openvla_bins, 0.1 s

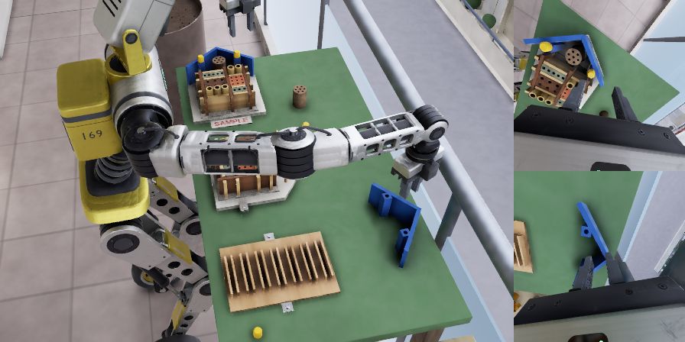R 354 43 1288, 2 67 74, 80 -45 39, 24. L -46 -423 1654, 2 67 74, 86 -39 33, 49. Base. Camera 1112, -2 -67 -74

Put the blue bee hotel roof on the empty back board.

128 131 133 127 122 121 55 128 128 128 128 128 128 114 128 128 128
